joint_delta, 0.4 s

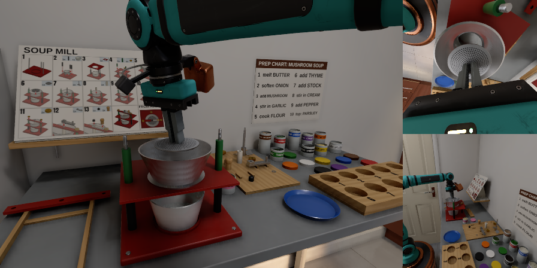R joints -32 -8 97 -12 89 78, 522 235 223, 13 -15 -98, 72 69 -1, 7. Base. Camera 65 265 353, 95 -18 -26, -18 -98 1

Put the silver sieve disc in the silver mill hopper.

R499497573501430515493 B500500500
